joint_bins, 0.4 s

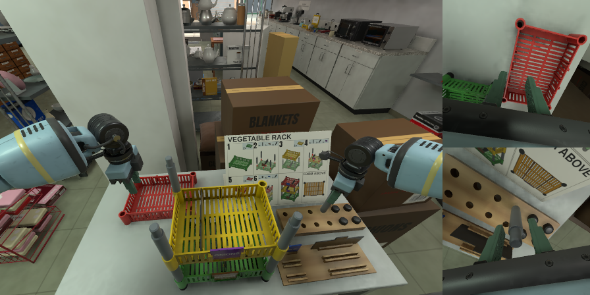R joints 94 67 -94 90 84 -73 -18, 474 -451 125, 0 0 -100, 68 -73 0, 40. L joints 101 37 -88 86 -96 87 -43, 544 217 204, 0 1 -100, 100 -4 0, 32. Torso joints 468. Base. Head -7 40. Camera 157 -11 657, 76 -10 -64, -13 -99 0

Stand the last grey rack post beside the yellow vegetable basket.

127 124 120 122 129 136 127 92 127 128 128 127 128 127 127 74 129 128 128 128 128 128
